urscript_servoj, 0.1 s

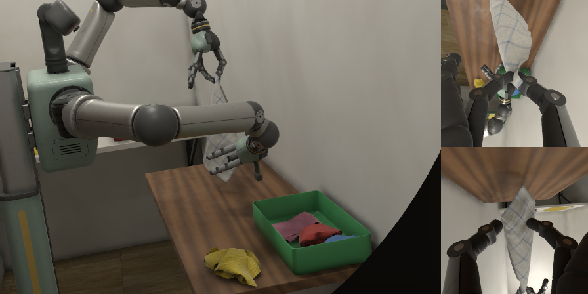R joints 98 69 -105 97 -43 50 -43, 533 -229 149, 0 85 -53, -100 1 0, 33, tips 0 -26 145, 23 102 129, 0 24 146, -23 102 129. L joints 147 12 -119 90 -49 51 5, 525 -38 375, 10 -29 -95, 99 6 9, 0, tips 0 8 146, 23 -78 145, 0 -6 149, -23 -87 141. Torso joints 647. Base. Camera -3 -1859 686, 27 92 -27, 95 -30 -9
servoj([1.7079, 1.1973, -1.8372, 1.6913, -0.7538, 0.8658, -0.7424]) # right
rq_move(188) # right
set_thumb([0.000, -0.026, 0.145]) # right
set_index([0.023, 0.102, 0.129]) # right
set_middle([0.000, 0.024, 0.146]) # right
set_ring([-0.023, 0.102, 0.129]) # right
servoj([2.5580, 0.2138, -2.0715, 1.5711, -0.8581, 0.8934, 0.0886]) # left
rq_move(255) # left
set_thumb([0.000, 0.008, 0.146]) # left
set_index([0.023, -0.078, 0.145]) # left
set_middle([0.000, -0.006, 0.149]) # left
set_ring([-0.023, -0.087, 0.141]) # left
set_torso([0.647])
set_base([0.000, 0.000, 0.0000])

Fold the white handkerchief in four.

set_middle([0.000, 0.025, 0.146]) # right
set_ring([-0.023, 0.102, 0.130]) # right
set_thumb([0.000, -0.003, 0.141]) # left
set_middle([0.000, 0.012, 0.140]) # left
set_base([0.000, 0.000, -0.0005])
